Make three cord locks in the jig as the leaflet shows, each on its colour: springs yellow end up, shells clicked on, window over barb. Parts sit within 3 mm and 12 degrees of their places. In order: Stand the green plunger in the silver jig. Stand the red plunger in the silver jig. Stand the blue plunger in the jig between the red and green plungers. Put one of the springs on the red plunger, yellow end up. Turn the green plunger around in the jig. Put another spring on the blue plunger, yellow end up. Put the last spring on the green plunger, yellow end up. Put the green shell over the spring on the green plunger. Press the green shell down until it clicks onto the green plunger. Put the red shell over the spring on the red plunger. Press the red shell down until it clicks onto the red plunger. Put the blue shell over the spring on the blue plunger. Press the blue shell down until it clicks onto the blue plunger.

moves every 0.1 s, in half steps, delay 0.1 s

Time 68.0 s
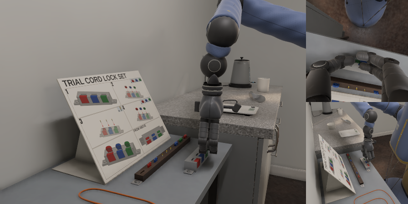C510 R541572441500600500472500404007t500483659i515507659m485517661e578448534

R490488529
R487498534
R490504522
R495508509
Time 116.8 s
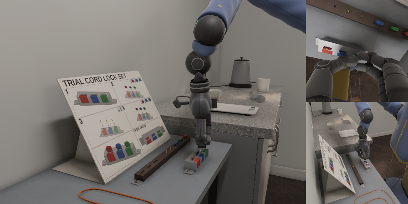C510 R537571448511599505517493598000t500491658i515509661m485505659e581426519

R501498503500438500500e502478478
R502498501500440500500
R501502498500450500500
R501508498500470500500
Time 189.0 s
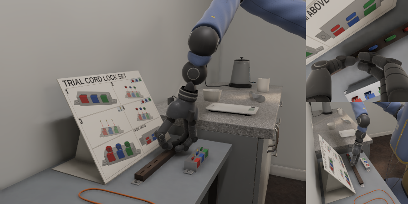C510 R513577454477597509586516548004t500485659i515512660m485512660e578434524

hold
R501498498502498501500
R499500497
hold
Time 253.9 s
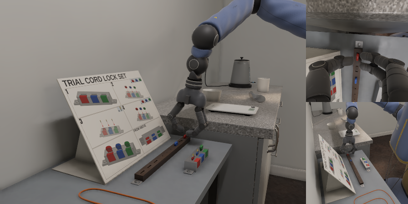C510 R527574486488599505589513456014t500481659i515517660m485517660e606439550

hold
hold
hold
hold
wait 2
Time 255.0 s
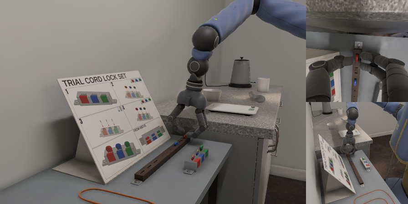C510 R528575486487599506589514456014t500481659i515517660m485517660e605440550

R499508497
R501504498
R501502498
hold
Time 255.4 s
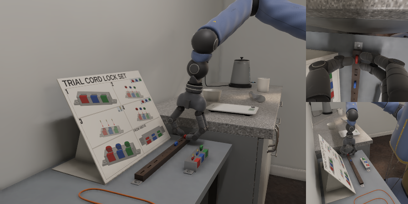C510 R528577486488599506589514456014t500481659i515517660m485517660e604441551

Rt500504500i500496500m500496500
Ri500495500m500495500
Rt500504500
Rt500504500i500495500m500495500
Rt500504500i500495500m500495500
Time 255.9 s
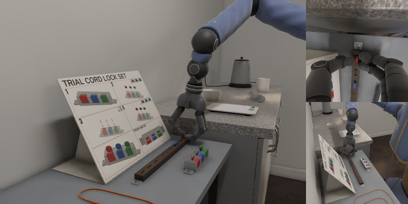C510 R528577486488599506589514456006t500485658i515513660m485513660e604441551

Rt500504500i500495500m500495500
Rt500499500i500501500m500501500
Rt500502498i500498499m500498499
Rt500505496i500496497m500496497
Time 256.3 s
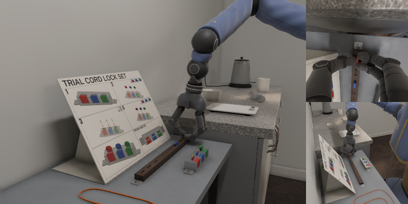C510 R528577486488599506589514456000t500487659i515510660m485510660e604441551

Rt500507495i500494497m500494497
hold
Rt500508496i500493497m500493497
R499496497
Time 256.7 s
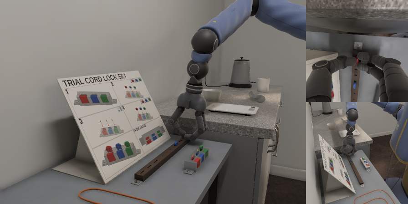C510 R528577486488599506589514456000t500487658i515510660m485510660e604441551

R499492497
R499488497
R500480496
R502466489
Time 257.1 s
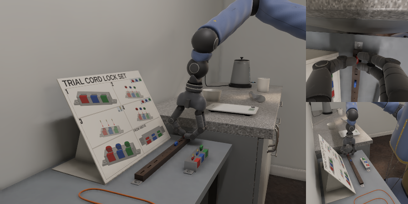C510 R528576486488599506589514456000t500488658i515510660m485510660e604441551

R501456479
R499458455497500494500e489472475
R497464431495500488500
R495478414494500487500
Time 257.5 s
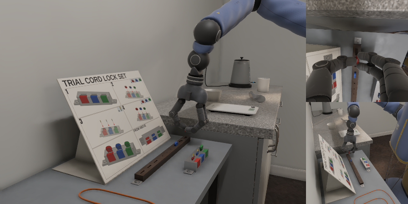C510 R528568482489599505589512456000t500488658i515510660m485510660e604435547

R496492405492500486500
R497498403492500486500
R497500403492500486500e437508453
R498498401492500486500
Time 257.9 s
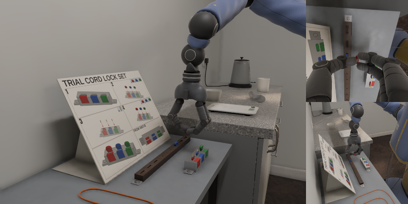C510 R527566462499600501589501455000t500488658i515510660m485510660e592435538

R498498401492500486500
R498498406492500486500
R498500413492500486500
R499504427493500489500
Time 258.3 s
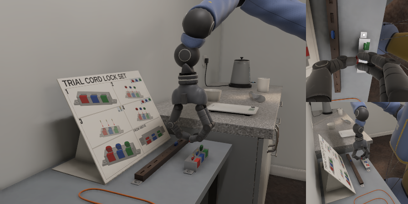C510 R527566442510599495589489455000t500488658i515510660m485510660e579437527

R499508443497500494500e466514471
R500510465498500496500
R501510482
R500508496
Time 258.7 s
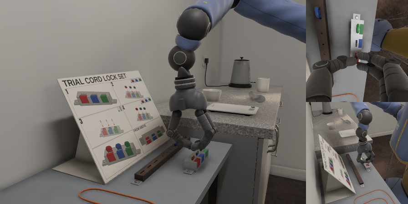C510 R527567430516598493588483456000t500488658i515510660m485510660e571440520

hold
hold
hold
hold
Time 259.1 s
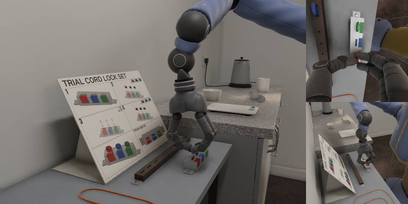C510 R527569429516598492588482456000t500488658i515510660m485510660e570441520

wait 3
R503500499t500507496i500493495m500493495
R503502499
R501504498
R499504497
R499502497
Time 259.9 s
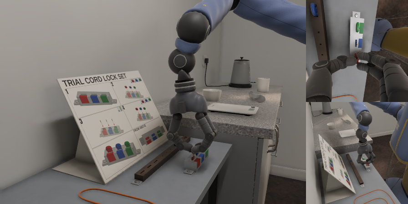C510 R527569429516598492588482456000t500488658i515510660m485510660e570441521

R501502498
R501502498
R501502498
R501502498
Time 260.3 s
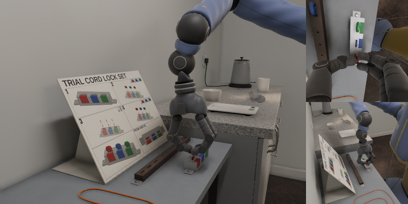C510 R527570430516598492588482456000t500488658i515510660m485510660e570442521

R499504497
hold
R499502497
R501500498
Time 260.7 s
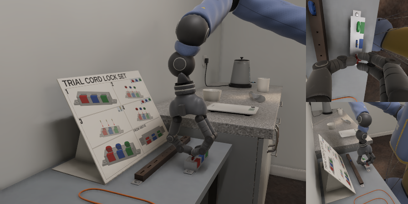C510 R527571429516598492588482456000t500488658i515510660m485510660e569443521

R501500498
hold
R499500497
hold
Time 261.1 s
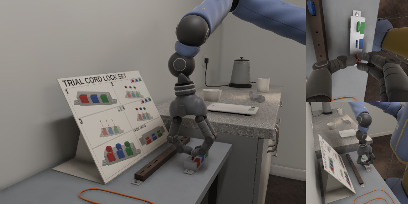C510 R527571430516598492588482456000t500488658i515510660m485510660e569443521

R501502498
hold
R501502498
R499502497
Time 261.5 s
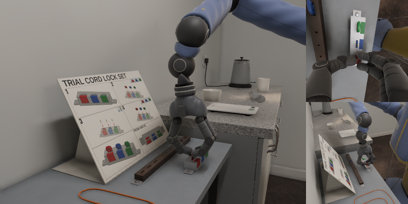C510 R527572430516598492588482456000t500488658i515510660m485510660e569443521

R500502496
hold
hold
hold
